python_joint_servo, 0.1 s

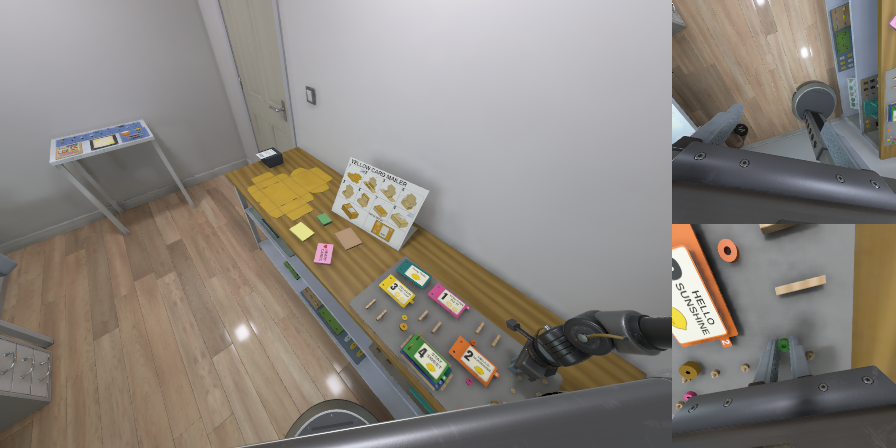R joints 51 77 -120 94 -21 -12 -111, 228 -574 22, 0 0 -100, 55 -83 0, 16. L joints -1 134 11 121 -71 41 134, 349 468 570, 0 0 -100, 0 -100 0, 110. Torso joints 922. Base. Head -7 46. Camera 130 -10 819, 69 -9 -72, -12 -99 0
right.servo_j([0.892, 1.336, -2.102, 1.638, -0.375, -0.208, -1.946])
right.gripper.move(0.016)
left.servo_j([-0.012, 2.337, 0.200, 2.119, -1.233, 0.722, 2.333])
left.gripper.move(0.110)
torso.move(0.922)
base.move(0.000, 0.000, 0.000)
head.move(-0.124, 0.802)

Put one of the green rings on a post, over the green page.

right.servo_j([0.937, 1.380, -2.080, 1.724, -0.444, -0.250, -1.934])
right.gripper.move(0.011)
left.servo_j([-0.010, 2.336, 0.198, 2.118, -1.234, 0.721, 2.331])
